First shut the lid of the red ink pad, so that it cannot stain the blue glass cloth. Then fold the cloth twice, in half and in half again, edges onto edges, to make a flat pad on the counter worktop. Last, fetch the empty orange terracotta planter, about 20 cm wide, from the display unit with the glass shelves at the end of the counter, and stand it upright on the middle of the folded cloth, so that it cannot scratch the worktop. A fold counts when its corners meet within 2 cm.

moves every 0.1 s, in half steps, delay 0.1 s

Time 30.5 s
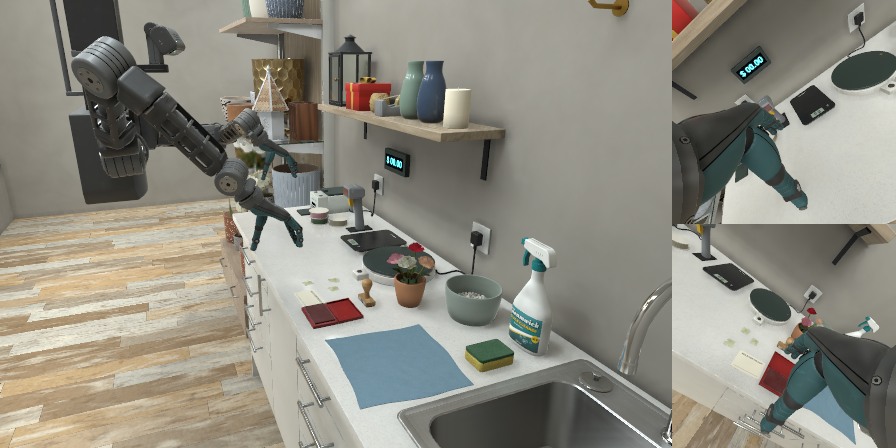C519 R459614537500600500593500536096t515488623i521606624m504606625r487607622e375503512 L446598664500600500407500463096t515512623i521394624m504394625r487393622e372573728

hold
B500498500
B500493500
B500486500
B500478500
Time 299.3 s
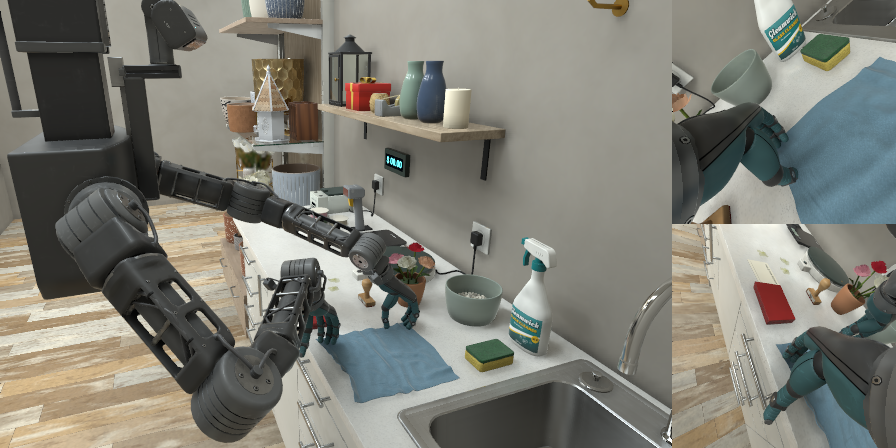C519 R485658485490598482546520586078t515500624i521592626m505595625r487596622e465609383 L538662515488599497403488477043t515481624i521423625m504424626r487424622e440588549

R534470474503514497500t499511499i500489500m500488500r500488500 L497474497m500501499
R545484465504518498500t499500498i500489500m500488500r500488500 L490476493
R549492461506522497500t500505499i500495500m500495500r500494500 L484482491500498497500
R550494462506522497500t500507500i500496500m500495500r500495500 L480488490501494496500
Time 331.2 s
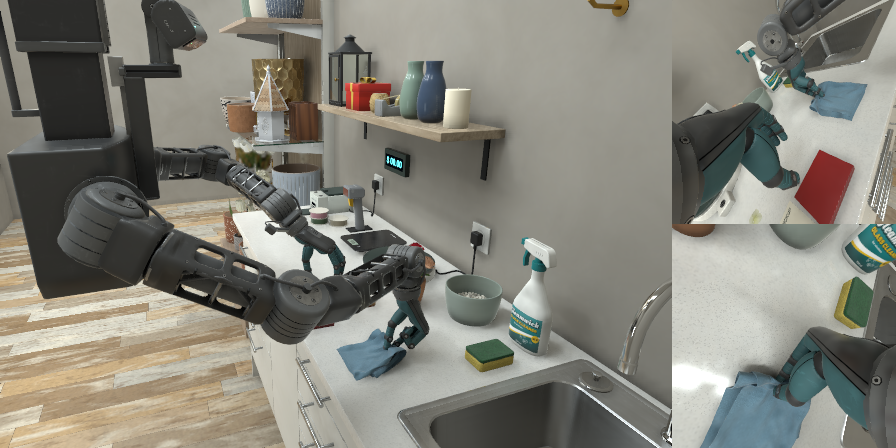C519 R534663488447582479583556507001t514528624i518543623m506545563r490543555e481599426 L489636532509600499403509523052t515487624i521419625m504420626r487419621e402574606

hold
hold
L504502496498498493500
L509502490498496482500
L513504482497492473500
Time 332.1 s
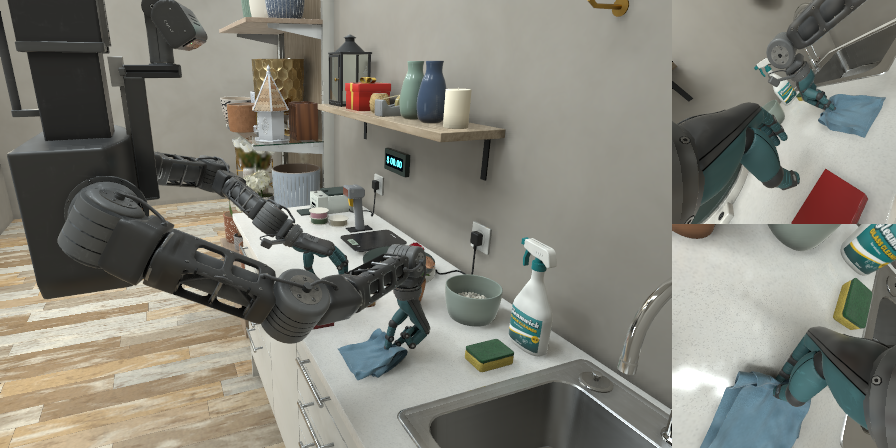C519 R534663488447582479583555507001t514528624i518543623m506545563r490543555e481599427 L494637527532595496407532516052t515487624i521419625m504419626r487419621e400584605

L519508479497490465500
L517508481497490465500
L516510479495490463500
L516512479497488465500
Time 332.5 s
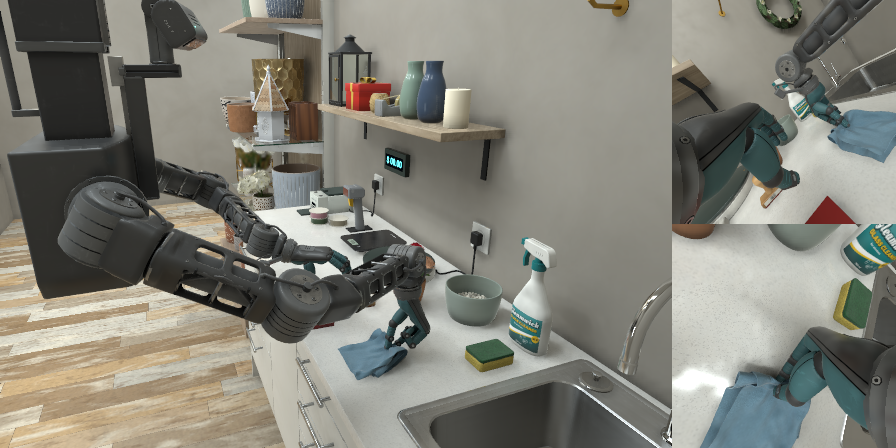C519 R534663488447582479583555507001t514528624i518543623m506545563r490543555e481599427 L498638523555583496417555507052t515487624i521419625m504419626r487419621e399596600

L516514479500488465500
L516514479502490464500e508550459
Re504492501 L516518479502490464500e511546456
L516520479502490464500e512544451
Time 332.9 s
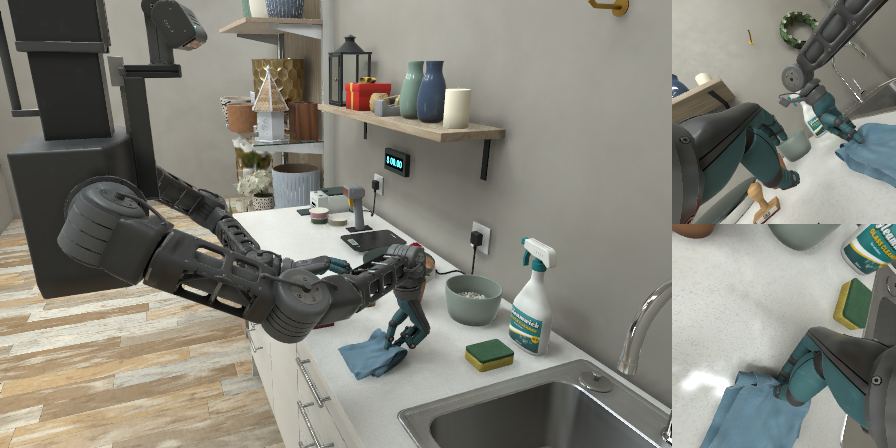C519 R534663488447582479583555507001t514528624i518543623m506545563r490543555e481599427 L502641518575567501433575500052t515487624i521419625m504419626r487419621e398609592

L515522481501488466500e513542447
R500502500 L513520482503488467500
L513518482503490470500
L512514487502492474500
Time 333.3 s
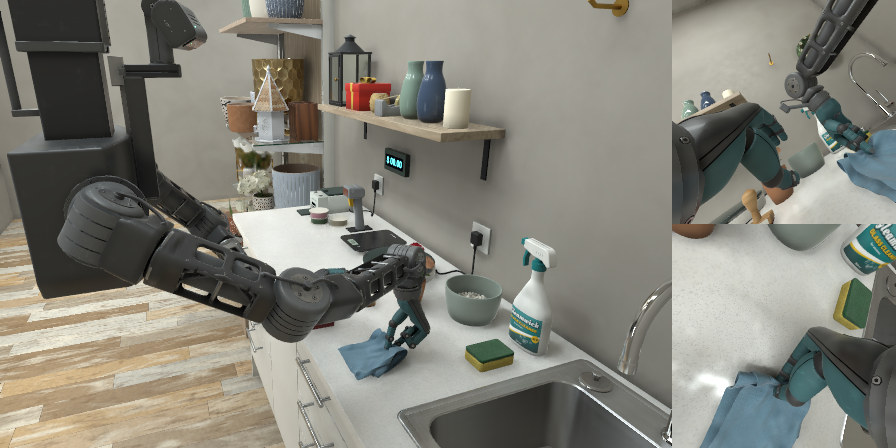C519 R534663488447582479583555507001t514528624i518543623m506545563r490543555e481599427 L506644515589546508454589497052t515487624i521419625m504419626r487419621e401617581

L508510491500496482500
L504506496501498490500
hold
L500500500
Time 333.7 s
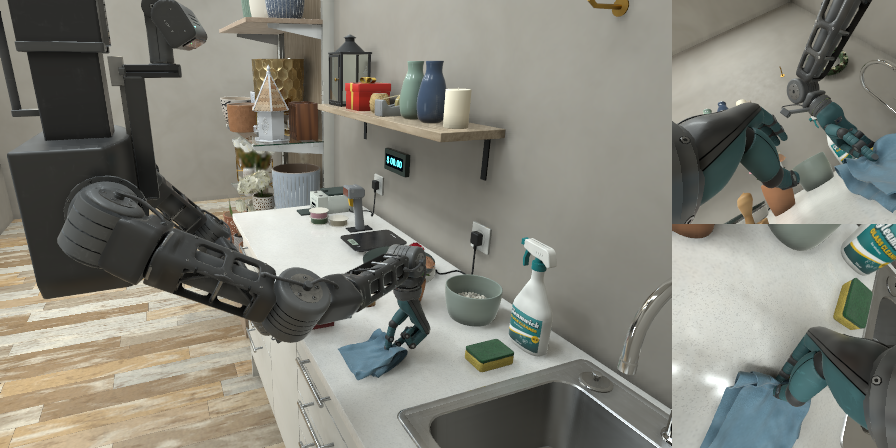C519 R534663488447582479583555507001t514528624i518543623m506545563r490543555e481599427 L508646512594533512468595496052t515487624i521419625m504419626r487419621e403621574

hold
R499498499499498501500
R493488496500496503500
R487478494500496506500
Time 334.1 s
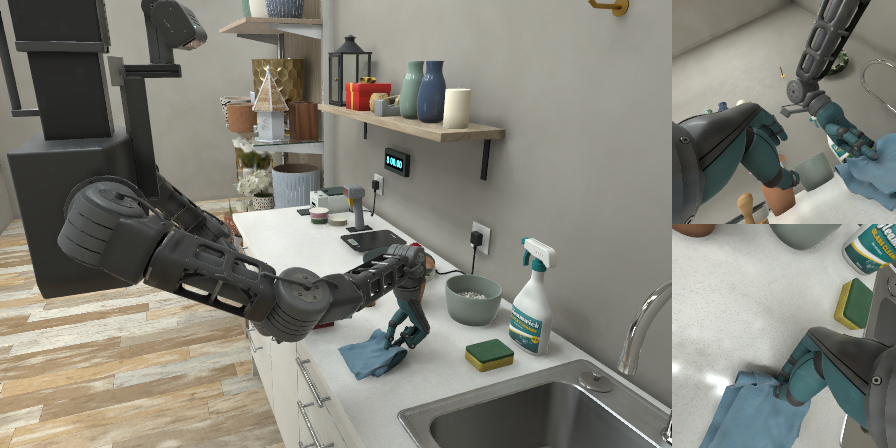C519 R534662488447582478583556507001t514528624i518543623m506545563r490543555e481598427 L508646512594533512468595496052t515487624i521419625m504419626r487419621e403621574

R480468490500494508500
R474460487502492510500
R467458486506492505500
R464462483506494500500
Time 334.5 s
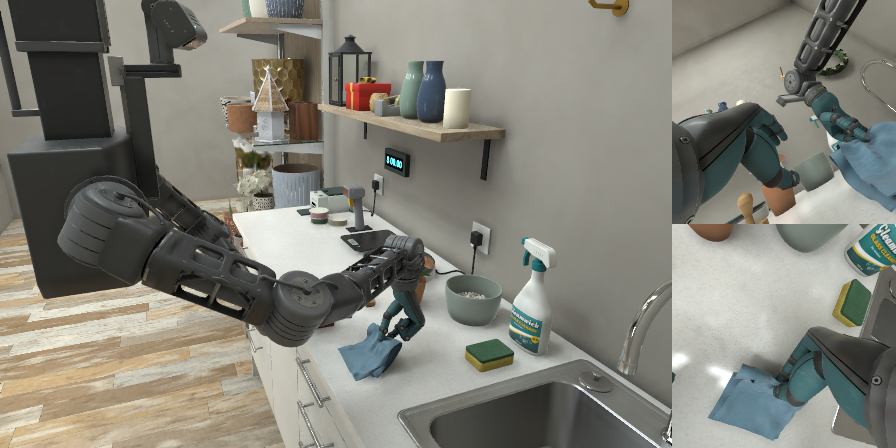C519 R529655486443579477579560512001t514528624i518543623m506545563r490543555e482598422 L508646513594533512468595496052t515487624i521419625m504419626r487419621e404621574

R464464483507494495500
R465468485507494495500e497498449
R473474489506496497500
R480480493504496498500
